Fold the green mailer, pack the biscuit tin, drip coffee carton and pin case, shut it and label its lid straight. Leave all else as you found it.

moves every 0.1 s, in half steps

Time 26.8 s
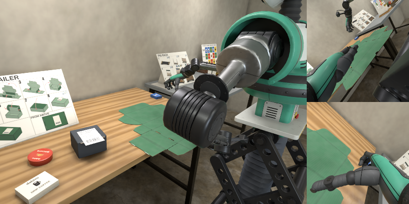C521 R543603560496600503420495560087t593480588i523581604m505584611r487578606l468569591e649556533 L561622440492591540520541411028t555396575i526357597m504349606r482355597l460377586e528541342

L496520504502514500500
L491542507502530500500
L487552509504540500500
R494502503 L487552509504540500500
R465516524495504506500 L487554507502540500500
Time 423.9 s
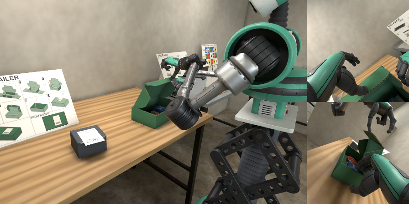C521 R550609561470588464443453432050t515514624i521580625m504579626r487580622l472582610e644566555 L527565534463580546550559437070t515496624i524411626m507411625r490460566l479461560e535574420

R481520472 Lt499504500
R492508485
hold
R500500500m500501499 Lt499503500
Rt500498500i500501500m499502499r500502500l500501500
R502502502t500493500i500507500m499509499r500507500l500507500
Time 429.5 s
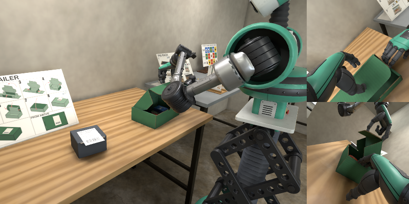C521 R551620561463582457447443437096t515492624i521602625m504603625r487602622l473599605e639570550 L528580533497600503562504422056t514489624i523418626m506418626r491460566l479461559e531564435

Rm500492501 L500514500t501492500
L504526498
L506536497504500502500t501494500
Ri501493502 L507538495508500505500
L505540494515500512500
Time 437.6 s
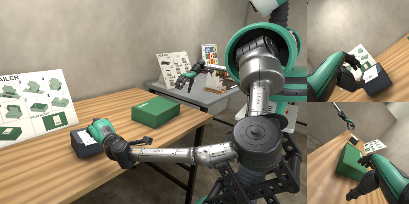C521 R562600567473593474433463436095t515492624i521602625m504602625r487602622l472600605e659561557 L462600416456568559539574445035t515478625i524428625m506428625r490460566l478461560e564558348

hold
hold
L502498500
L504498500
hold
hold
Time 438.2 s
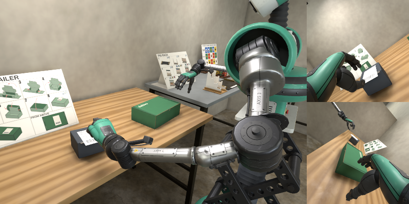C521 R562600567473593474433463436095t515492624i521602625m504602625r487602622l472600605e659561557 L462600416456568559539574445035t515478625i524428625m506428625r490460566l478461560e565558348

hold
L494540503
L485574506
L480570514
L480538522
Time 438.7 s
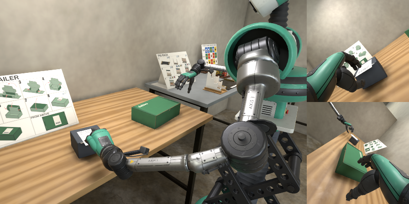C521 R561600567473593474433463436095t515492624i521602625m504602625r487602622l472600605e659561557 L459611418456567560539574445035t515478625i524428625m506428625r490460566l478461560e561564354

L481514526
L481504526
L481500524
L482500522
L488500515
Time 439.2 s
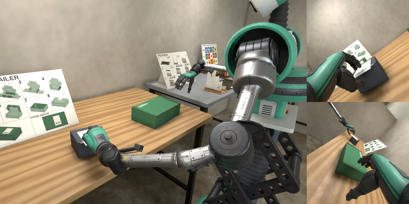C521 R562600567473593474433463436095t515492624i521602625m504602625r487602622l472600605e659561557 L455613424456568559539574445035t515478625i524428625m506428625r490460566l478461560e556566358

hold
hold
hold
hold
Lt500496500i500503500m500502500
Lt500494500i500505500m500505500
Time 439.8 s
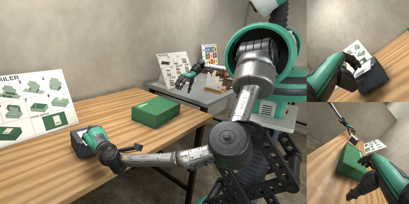C521 R562600567473593474433463436095t515492624i521602625m504602625r487602622l472600605e659561557 L454613424456568559540574445033t515477625i524429625m506429625r490460566l478461560e556566359

L500498502t500494500i500505500
Lt500494500i500505500m500505500
Lt500495500i500505500m500505500
Lt500495500i500505500m500505500
Lt500495500i500505500m500505500
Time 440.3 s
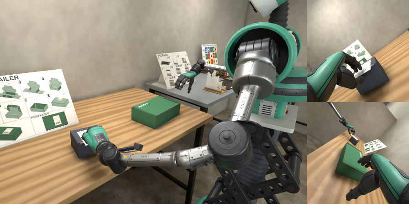C521 R562600567473593474433463436095t515492624i521602625m504602625r487602622l472600605e659561557 L454612425456568559540574445016t515468625i524437625m506437625r490460566l478461560e556566359

Lt500495500i500505500m500505500
Lt500495500i500505500m500505500
Lt500495500i500506500m500505500
Lt500495500i500506500m500505500
Lt500494500i500506500m500505500
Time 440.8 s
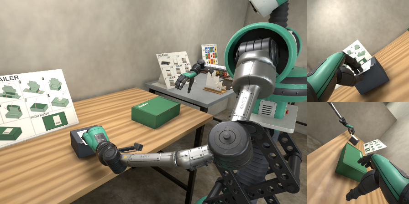C521 R562600567473593474433463436095t515492624i521602625m504602625r487602622l472600605e659561557 L454612424456568559540574445005t515463625i524444626m506443626r490460566l478461560e556566359

Lt500491497i499505498m500503498
Lm500503498r500500498l500500499
Lt500491496l500500498
Li499505498m500504498r500500498
L500502500i499506498m500505498r500500498l501500498
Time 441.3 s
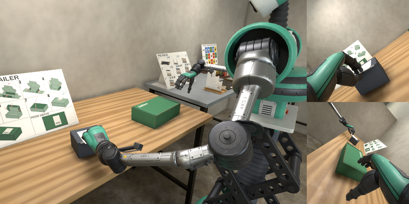C521 R562600567473593474433463436095t515492624i521602625m504602625r487602622l472600605e659561557 L454612425456567559539574445001t515460624i524444626m506443625r490460564l478461558e556566359

L500502502t501493498i499507498
Lt501492497m499506497r500499498
L500502502t501491497i498507497l500500499
L498502502t501489496i498508497m499506497
L498502502m500506497r500500499
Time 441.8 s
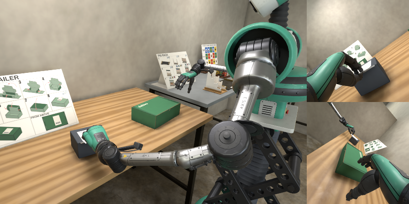C521 R562600567473593474433463436095t515492624i521602625m504602625r487602622l472600605e659561557 L454611425456567560539574445000t515459623i524445625m506444624r490459562l479461556e555566359

L498502502t502488496i498508497m500507497l500500499
Lt502487495i498509496
L498502502i498510496m499507497r500500499
Lt502486494i498510496m499508496l500499499
L498498504
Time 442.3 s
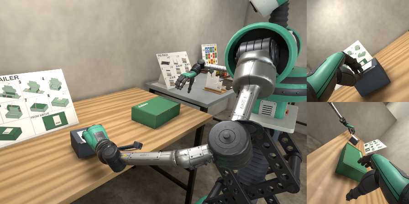C521 R562600567473593474433463436095t515492624i521602625m504602625r487602622l472600605e659561557 L454611425456567560539574445000t515458623i524446625m506445624r490459561l478460555e555566358

L497482506t502484494i497511496m500508496
L495462508
L493448509t502483493i497512495m500508496r500499499
L493444513t502482492i497513494m499509495l501500499
L490446517500502500500
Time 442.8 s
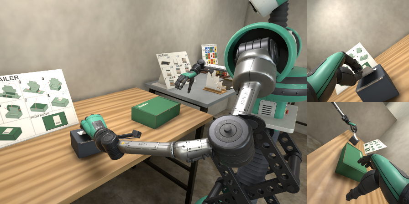C521 R562600567473593474433463436095t515492624i521602625m504602625r487602622l472600605e659561557 L452600428456568559540574445000t515456623i523447625m506446624r490458560l479460554e554561355

L486448521t503480491i497513494m499511495r499500499
L483450522
L484448520t504478490i497514494m499512494l500500499
L488434515
L493424509t504476488i496515493m498513493r500499499
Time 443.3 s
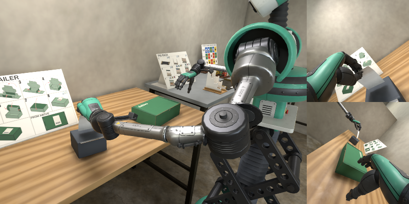C521 R561600567474593474433463436095t515492624i521602625m504602625r487602622l472600605e659561557 L448588432457568560539574445000t516456623i524447625m507446624r490459559l479459554e549553353

L499446506
L502478502t504475487i496516492m497514492r500499499
Lt504474486i499518491
Lt504473485r500500499l500499499
Lt505471484i500517491
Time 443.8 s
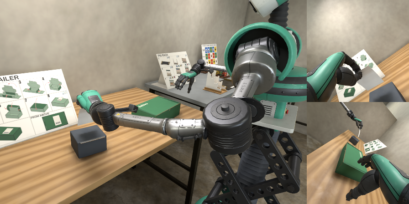C521 R562600567473593474433463436095t515492624i521602625m504602625r487602622l472600605e659561557 L448581433457568560539574445000t515457623i519448625m508447624r490458558l478459553e548549351

Lt505470484i500518491m496514491
Rt500506500i500493500m500494500r500495500l500495502 L514498518500498500500
Rt500511500i500488500m500489500r500490500l500490504 L539498550500494500500t504469483m496516490r500499499
Rt500512500i500488500m500488500r500489500l500489504 L560498579500490500500t504468482
Rt500511500i500489500m500488500r500489500l500489502 L569498588500490500500t504467481m496517489l500500499
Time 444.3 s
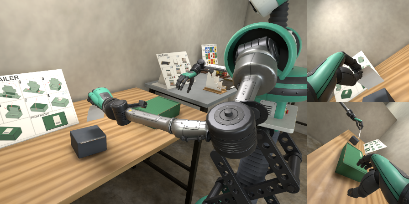C521 R562600567474593474433463436072t515503625i521590625m504591625r487592622l473586610e659561557 L457581444454568557542573447000t516456623i523447625m506447624r490457557l478459552e550551350

Rt500512500i500488500m500488500r500489500l499491500 L569496590500490500500
Rt500512500i500488500m500488500r500489500 L567496588500490500500t505466479i495520489r500500499
Rt500511500i500488500m500488500r500488500 L567498588500490500500
Rt500510500i500488500m500488500r500488500l500495499 L567496588500490500500e499542530
R481494492505504494500t500509500i500490500m500488500r500488500l500491500 L567496588500490500500e496546538
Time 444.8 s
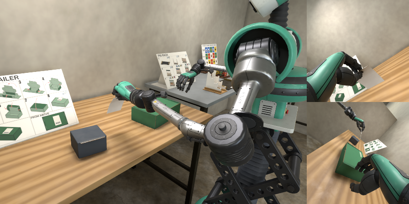C521 R561600567474593474433463436038t515519625i521571625m504573625r487574622l472576610e659561557 L474580467449568553547573450000t516456623i524448625m506447624r490457556l478459551e552560355

R444486478514508485500t500509500i500495500m500495500r500494500l500495500 L567496588502490500500e497552548
R413478466518510478500t500503500i500497500m500496500r500495500l500496500 L565498588502490500500e502560559
R401476463521512476500t500504500l500498500 L563498585500490500500e507566569
R401476463523514474500t500506498i500495499m500496499 L565498586500492500500e513568580
R403476463523514474500t500502500i500499500m500499500 L567498588500492500500e521566589
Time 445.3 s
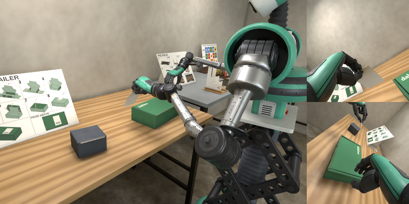C521 R540596560492599492422489439022t515528624i521565625m504566625r487568622l472570610e642559560 L491580489445568548551573455000t516456623i524448625m506447624r490457556l478459551e554576371

R425478472518512480500i500501500 L567496588500492500500e526560595
R462488484 L565498588500490500500e531552600
R490498495504502498500i500501500 L565500588500492500500e535544600
L567502590500494500500e538536599
L567506588502494500500e536526592
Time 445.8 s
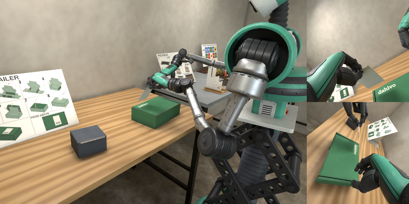C521 R532594557498600498419498441025t515527625i521567625m504566625r487568622l472570610e631556559 L506581509442568544554573458000t516456623i524448625m506447624r490457556l478459551e562589397

L565508588e531516588
R500498500 L565510588e502502579
L565514588e478492574
L549512568e480490558
L525506533e493494529
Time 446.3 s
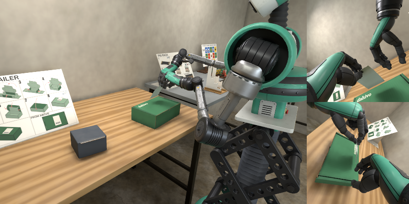C521 R532594557498600498419498441025t515527625i521567625m504566625r487568622l472570610e631556559 L522584532440567543554574460000t516456623i524448625m506447624r490457556l478459551e563590416

L507502507t504466480
hold
hold
hold
L498500500
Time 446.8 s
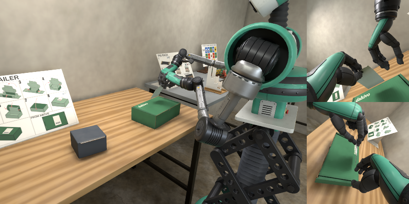C521 R532594557498600498419498441025t515527625i521567625m504566625r487568622l472570610e631556559 L523584532441568543554574460000t516456623i524448625m506447624r490457556l478459551e563589417

hold
L498500498
hold
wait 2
L493506505500498500500
L489514509500496500500
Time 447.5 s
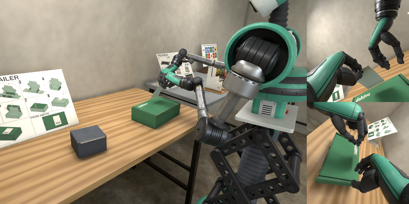C521 R533594557498600498419498441025t515527625i521567625m504566625r487568622l472570610e631556559 L522584532440568543555574460000t516456623i524448625m506447624r490457556l478459551e563589417

L485518508500494500500
L487520509500494500500
L493522505t504467481m498518489
L500526500
L509528493
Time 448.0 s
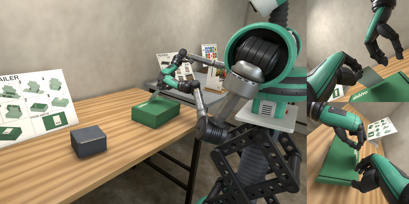C521 R532594557498600498419498441025t515527625i521567625m504566625r487568622l472570610e631556559 L519590533439568541556574462000t516456623i524448625m507447624r490457556l478459551e564589419

L513528489
L517528488
R498500498 L517530488
R486504484 L517532488
R471506471 L513532489
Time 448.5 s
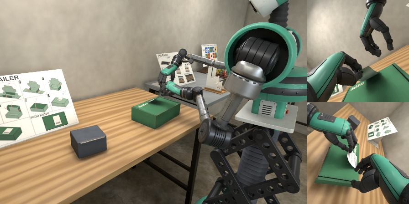C521 R532594556498600498419498441025t515527625i521567625m504566625r487568622l472570610e630556559 L523598530439568541556574462000t516456623i524448625m507447624r490457556l478459551e566591415

R462506462 L511534491
R462506462 L509534493
R462506462 L509536493
R466508464 L509534493
R479504476 L506522497
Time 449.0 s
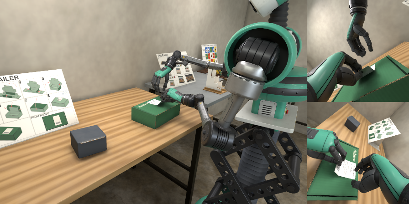C521 R522596547498600498419498441025t515527625i521567625m504566625r487568622l472570610e622557555 L526607528439568541556574462000t516456623i524448625m507447624r490457556l478459551e568591413

Le494500499
hold
hold
hold
Lt503467481m497519488
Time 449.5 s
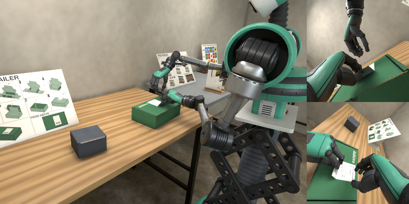C521 R521596546498600498419498441025t515527625i521567625m504566625r487568622l472570610e621558555 L526608528439568541556574462000t516456623i524448625m507447624r490457556l478459551e567591413

L502498500
hold
hold
hold
R478536483
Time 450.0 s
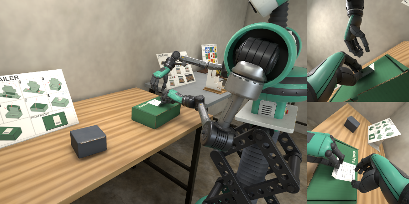C521 R521596546498600498419498441025t515527625i521567625m504566625r487568622l472570610e621558555 L526607528439568541556574462000t516456623i524448625m507447624r490457556l478459551e567591413

R459570469
R461574470
R478552483
R491536493
R501526494
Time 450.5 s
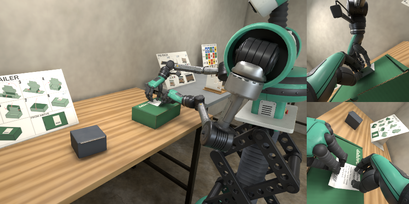C521 R514611541498600498419498441025t515526625i521567625m504566625r487567622l472570610e615561549 L526607528439568541556574462000t516456623i524448625m507447624r490457556l478459551e567591413

R520504484
R535496474
R530500479
R515508490
R502516496
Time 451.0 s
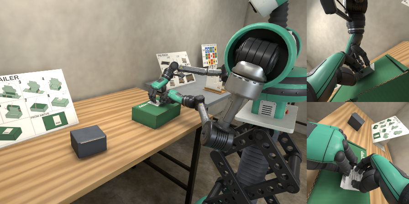C521 R519611537498600499419497441024t515527625i521567625m504566625r487567622l472570610e620563550 L526608528439568541556574462000t516456623i524448625m507447624r490457556l478459551e567591413

R500520498
R500522500
hold
hold
hold
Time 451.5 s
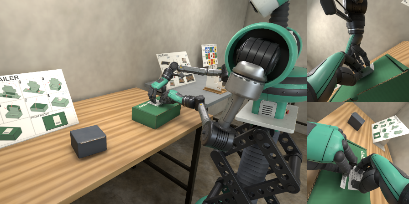C521 R519611537498600499419498442025t516527624i521567625m504566625r487567622l472570610e620563550 L526608528439568541556574462000t516457623i524448625m507447624r490457556l478459551e567591413

L500496500t502482492i497510495m499510494
Rt499500500 Lt500499500i500500501m500501500
L500494502t500501500i500499500m500499500
L498494502t500501500i500498500m500498500
L498496502t500501499i500498499m500497499
